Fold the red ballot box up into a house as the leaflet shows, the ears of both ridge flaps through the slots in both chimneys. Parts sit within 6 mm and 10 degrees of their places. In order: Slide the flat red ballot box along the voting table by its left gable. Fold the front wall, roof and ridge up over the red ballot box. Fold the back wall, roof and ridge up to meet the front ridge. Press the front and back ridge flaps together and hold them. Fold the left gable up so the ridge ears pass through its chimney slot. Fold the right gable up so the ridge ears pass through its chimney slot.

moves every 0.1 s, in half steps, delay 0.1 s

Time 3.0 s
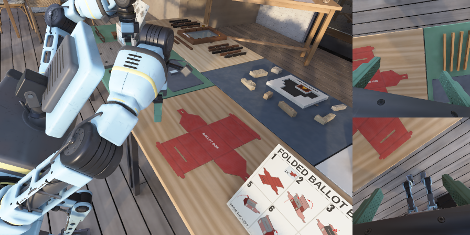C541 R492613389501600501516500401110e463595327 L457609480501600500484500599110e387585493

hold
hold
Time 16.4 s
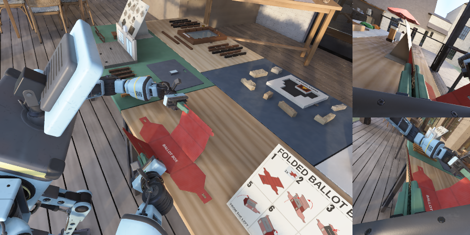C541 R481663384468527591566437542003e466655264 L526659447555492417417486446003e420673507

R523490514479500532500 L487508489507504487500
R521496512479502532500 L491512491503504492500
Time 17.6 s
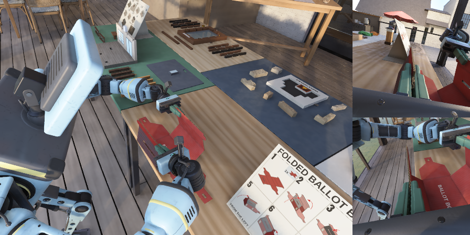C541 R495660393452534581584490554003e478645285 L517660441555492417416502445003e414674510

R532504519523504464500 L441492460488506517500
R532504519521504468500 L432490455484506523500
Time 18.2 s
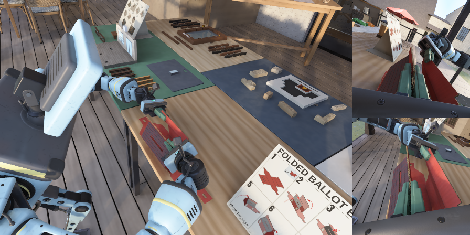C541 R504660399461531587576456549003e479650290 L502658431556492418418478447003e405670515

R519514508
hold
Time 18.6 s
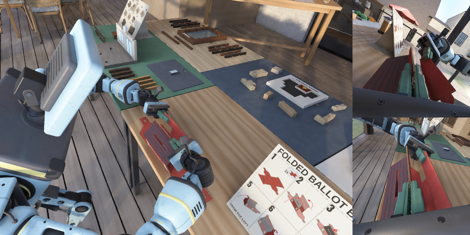C541 R508661402462531587576456548003e481651294 L505662433556492418420470448003e406672514

R525498510500502500540 L502510502
R527492515500502498538
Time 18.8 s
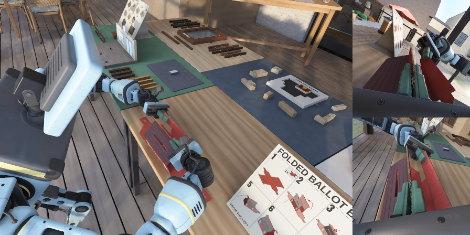C541 R509661402462530587576457548012e481651295 L505662433556492418420471448003e406672514

R523490514500500498540
R523490514500500500533 L500506500
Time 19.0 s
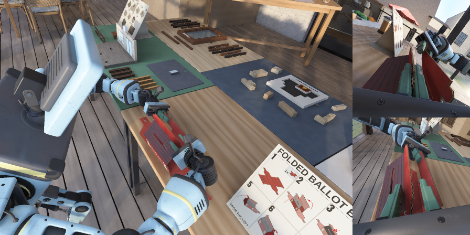C541 R512660403462531587576456548040e481650298 L505663433556492417420470449003e406672514

R523490514500502500540 L502506500
R523490516500502500528
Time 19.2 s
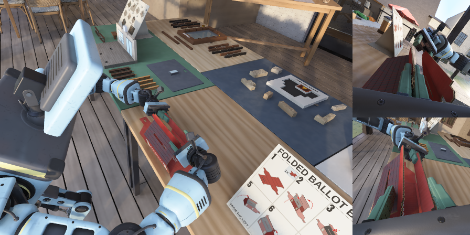C541 R514659405462530587576456548068e482649301 L505663433556492417420470449003e406673514

R521492514498500502510
R515502509493500509500 L500502500503502494500
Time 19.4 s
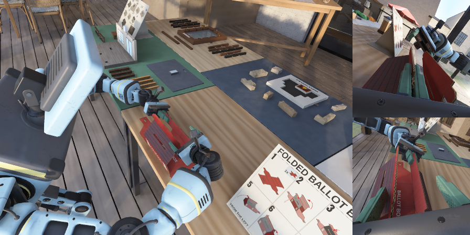C541 R517658406463530588576457548096e483648304 L505663433556492417420470449003e406673514

R508510505486500521482 L498500498509502487500
R500516500481500528500 L496496496512502481500
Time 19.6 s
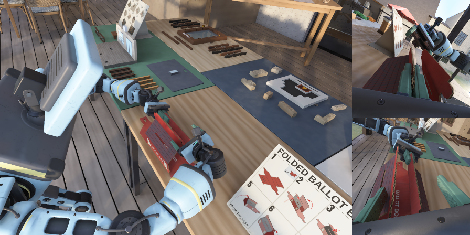C541 R518658407461532586578463550087e483647309 L505662433555492417418474448003e406673514

R494518497481500528483 L494496495514502477500
R492518495481502528500 L494494495514502475500
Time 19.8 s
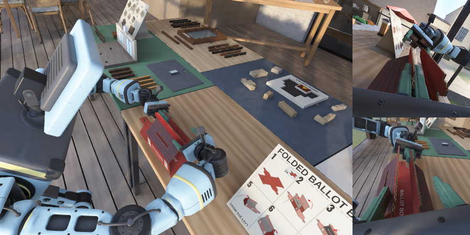C541 R518659407458533585581472551079e483647311 L505662433555492417417481447003e406673514

R491514493483500527483 L494496495514502477513
R489510493486500523500 L494496495509502485500e500498502
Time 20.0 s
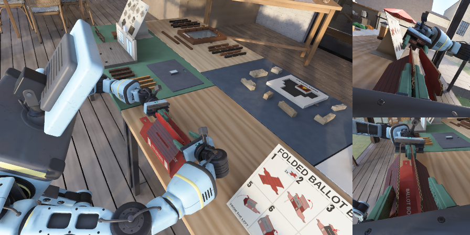C541 R517661407454534582584488553057e483647313 L504661433554492416416494446003e406674514

R489508493488500517500 L496498496507502493500
L498492498516502503500
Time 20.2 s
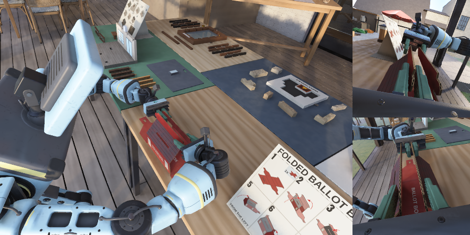C541 R516662406451534581585495553049e483647313 L504660432553492416416499446016e406673514

R498504498498500502497 L500482498527502515500
L500462502532500521500e515412513
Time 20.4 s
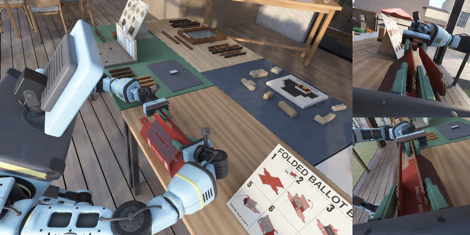C541 R515662406450534580585500553049e483647313 L504660432553496415415502447016e407670515

L498448502532500523500e518424506
L490456495532500523500
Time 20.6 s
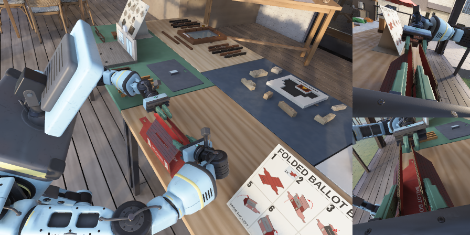C541 R515662405450534580585500553046e483647313 L504656432552510415415502448016e408660516

R500502500500500498490 L483472488532498523484
R500502500500500498490 L481486490532498521500
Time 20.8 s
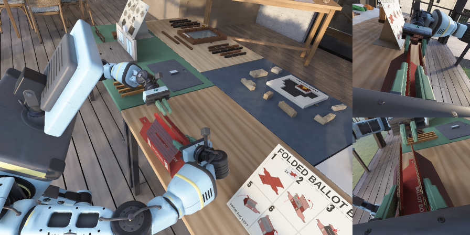C541 R515662405450534580585500553046e483647313 L503650432551524417415501448016e410653517

R500500500500500500490 L484496495530498521500
R502502500500500500490 L492502499519500514500
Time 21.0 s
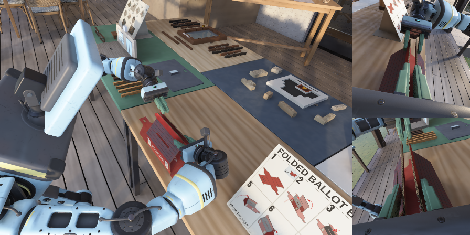C541 R515663405450534580585500553037e483647312 L500649430549538422415501447001e412647516

R502500500500500500490 L498502500506500505500
hold
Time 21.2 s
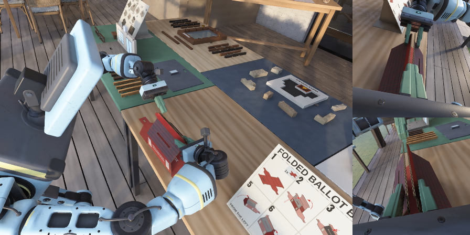C541 R515663405450534580585500553027e483647312 L499649430547547425415500447000e413643515

hold
R500500500500500500497
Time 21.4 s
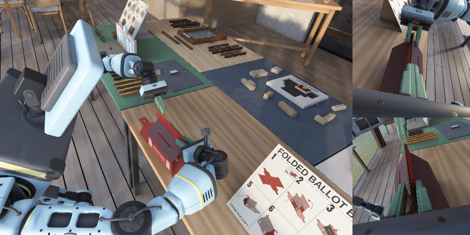C541 R515663405450534580585500553018e483647312 L499649430547547426415500447000e413644515

hold
hold
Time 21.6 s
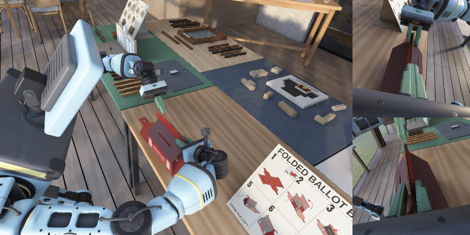C541 R515663405450534580585500553017e483647313 L499649430547547425415500447000e413644515

L496516498
L492532495
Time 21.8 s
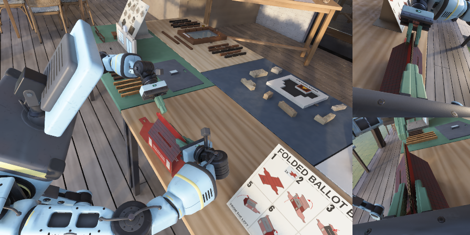C541 R515663405450534580585500553017e483647313 L499649430547547425415500447000e413644515

L494538495
L498530498
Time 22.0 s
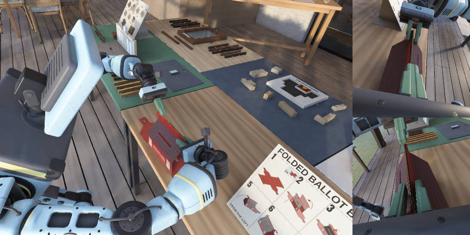C541 R515663405450534580585500553016e483647313 L499652430547547425415500447000e412645516

L500524500
R500500502500500500492 L500518500
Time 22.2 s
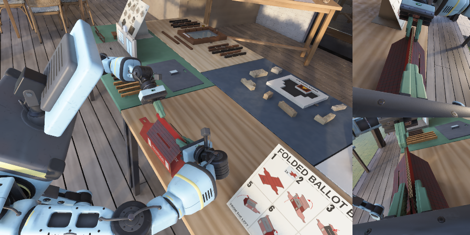C541 R515663405450534580585500553016e483647313 L498655429548546425415501447000e412646516

R500496502500500500492 L500516500
R500494500500500500494 L500510502504502504500
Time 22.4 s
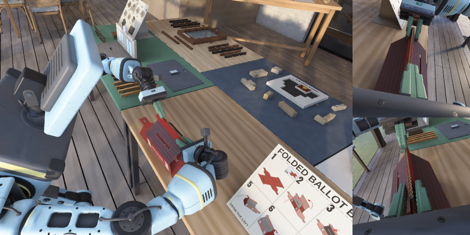C541 R515663405450534580585500553012e483647313 L498655429548546425415501447000e412646516

R500494500500500500495 L497498506513502509500
R502496498 L493486513525500516500
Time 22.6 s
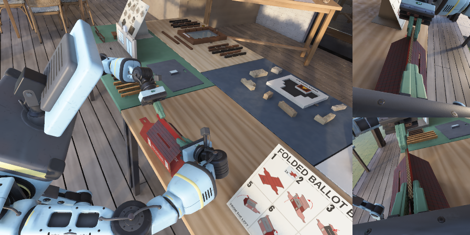C541 R515663406450535579585500553009e483647313 L498655430547546425415501447000e412646516

L479480534536500523500
R500504500500500500500e500502500 L462482561544500528540e503446494
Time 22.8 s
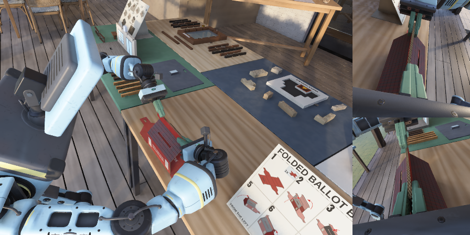C541 R515662405450534580585500553006e483647313 L497654432543559431415500447000e414641515

Re500496500 L448502583547500531540e488456499
L441526597549500531540e482476504
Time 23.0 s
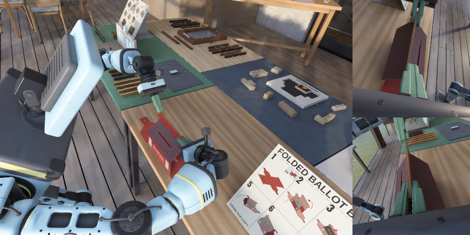C541 R515662405450533580585500553006e483646312 L492652439536574443415500447011e413636515

L443552595549500531539e484486504
L450570588549500531500
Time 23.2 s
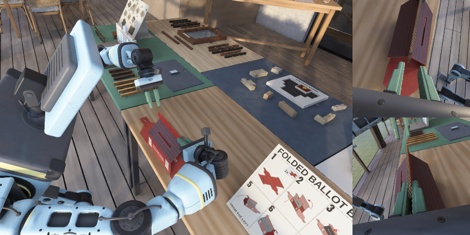C541 R515662405450533580585500553006e483646312 L487655447529583453415500447033e412635515

L456584578547502531500
L463590571547502531500
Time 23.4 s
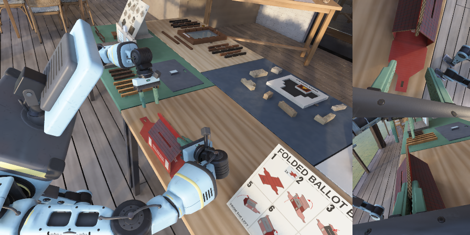C541 R515662406450533580585500553006e483646313 L482662457520593470415501447058e410634515

L468588557540500526500
L474580542530500519500
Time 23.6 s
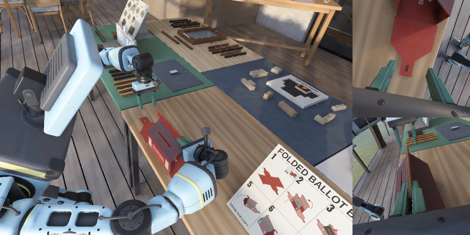C541 R515662406450533580585500553006e483646313 L478672465509599486415500447057e411635515

L481562526515500511500
Re500502500 L491542515506500505500e492506503
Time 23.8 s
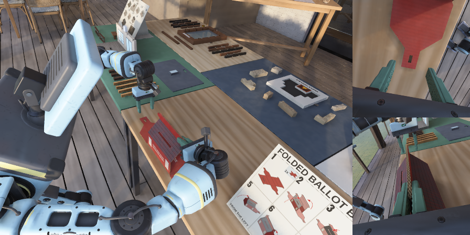C541 R515662406450533580585500553006e483646313 L475682470501600499415500447057e412638515

L495522508
hold
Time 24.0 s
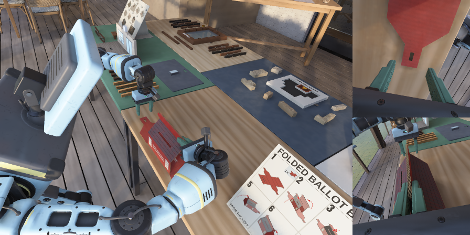C541 R515662406450533580585500553006e483646312 L474686471500600500415500447057e411638516

hold
hold
L500530498
